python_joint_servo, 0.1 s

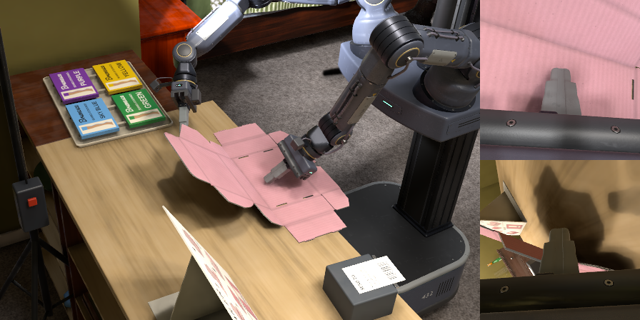R joints 36 82 47 53 -8 43 11, 697 -162 795, 39 75 -53, -44 -36 -83, 0. L joints 0 69 2 105 0 -33 0, 554 61 733, 63 -30 -71, -1 -93 37, 0. Torso joints 515. Base. Camera 1367 1221 1870, -42 -68 -61, -87 50 4
right.servo_j([0.626, 1.434, 0.816, 0.927, -0.146, 0.743, 0.196])
right.gripper.move(0.000)
left.servo_j([-0.005, 1.199, 0.029, 1.829, -0.004, -0.576, 0.007])
left.gripper.move(0.000)
torso.move(0.515)
base.move(0.000, 0.000, 0.000)

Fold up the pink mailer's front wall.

right.servo_j([0.767, 1.361, 0.830, 1.273, -0.198, 0.505, 0.216])
left.servo_j([0.048, 1.168, 0.067, 1.757, -0.045, -0.316, 0.031])
torso.move(0.514)
